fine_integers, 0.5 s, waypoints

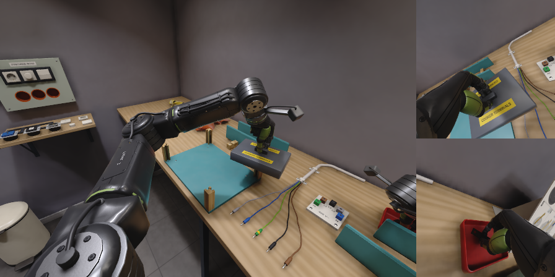R 702 -101 870, 13 -10 -99, 81 -56 16, 1, tips 15 37 123, 16 61 124, 7 45 63, -10 43 56, -22 41 51. L 529 298 1025, -1 0 -100, -98 -17 1, 9, tips 16 -35 124, 24 -59 125, 7 -59 125, -10 -43 56, -22 -41 51. Base. Head 48 30. Camera 83 69 1332, 58 64 -50, 74 -67 0
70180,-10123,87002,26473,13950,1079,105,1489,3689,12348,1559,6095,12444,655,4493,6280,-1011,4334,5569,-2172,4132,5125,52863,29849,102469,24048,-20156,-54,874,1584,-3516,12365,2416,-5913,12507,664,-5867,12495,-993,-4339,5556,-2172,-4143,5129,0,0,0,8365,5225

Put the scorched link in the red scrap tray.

70180,-10123,89502,26470,13956,1044,2222,1475,2167,12407,1502,7388,12513,655,4392,6744,-1010,4174,5979,-2175,4025,5481,52865,29891,102442,23863,-20267,-75,0,1654,-5308,11675,2238,-5153,12254,576,-4776,11998,-1006,-4368,5531,-2128,-4143,5133,9,-6,-1,8358,5228
